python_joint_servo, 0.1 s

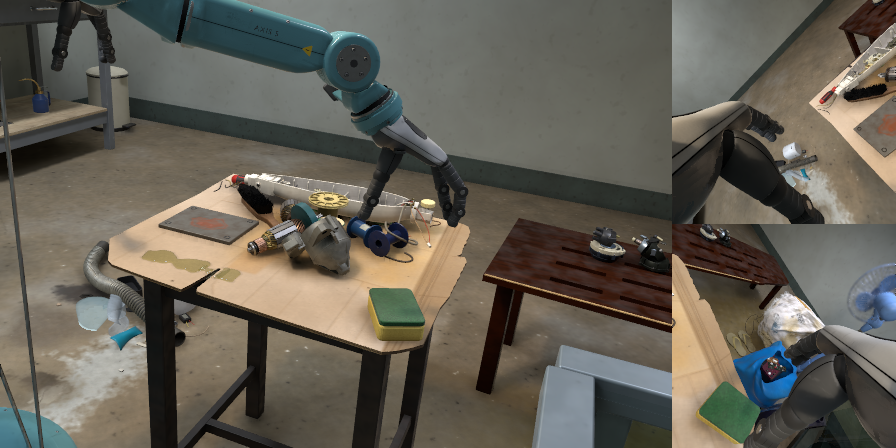R joints 5 17 52 62 3 -41 9, 274 -656 177, 0 1 -100, 48 -88 0, 96, tips 15 -12 123, 21 106 124, 4 106 125. L joints 18 -2 -66 95 -20 -88 65, 340 -66 296, 0 0 -100, -100 0 0, 96, tips 15 12 123, 21 -106 124, 4 -106 125. Torso joints 475. Camera -490 -828 479, 87 31 -39, 37 -93 8
right.servo_j([0.087, 0.298, 0.915, 1.077, 0.051, -0.714, 0.149])
right.gripper.move(0.096)
right.move_thumb(0.015, -0.012, 0.123)
right.move_index(0.021, 0.106, 0.124)
right.move_middle(0.004, 0.106, 0.125)
left.servo_j([0.315, -0.032, -1.150, 1.657, -0.345, -1.533, 1.135])
left.gripper.move(0.096)
left.move_thumb(0.015, 0.012, 0.123)
left.move_index(0.021, -0.106, 0.124)
left.move_middle(0.004, -0.106, 0.125)
torso.move(0.475)

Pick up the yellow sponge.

right.servo_j([0.069, 0.307, 0.884, 1.083, 0.056, -0.707, 0.186])
left.servo_j([0.343, -0.019, -1.183, 1.662, -0.325, -1.547, 1.169])
torso.move(0.451)
